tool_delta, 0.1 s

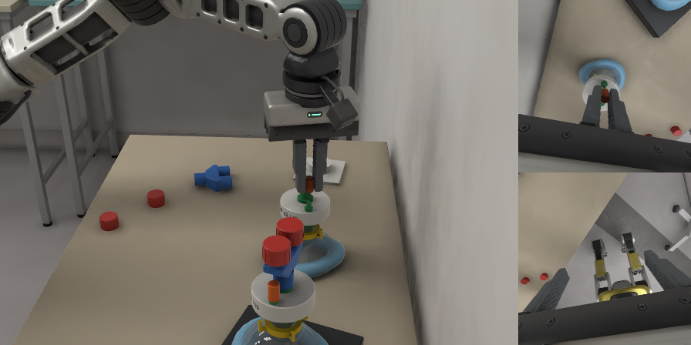R -363 329 591, 0 100 0, -71 0 -70, 110. L 58 456 775, 0 100 0, -99 0 -13, 11. Base. Camera 604, -1 50 87, 100 1 0

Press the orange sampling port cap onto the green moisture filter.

R500500500 L499500500500500500489 B500500500
